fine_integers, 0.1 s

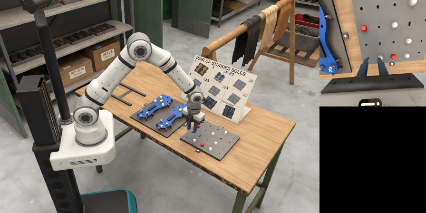R 585 -9 64, 1 1 -100, 64 -77 -1, 27. Base. Camera 228 -1059 1022, 14 79 -59, 99 -17 0
58466,-856,6357,-29424,-10704,-145,2722,0,0,0

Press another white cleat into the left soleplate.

59305,-3729,5031,-29489,-10714,-141,2722,8,2,0
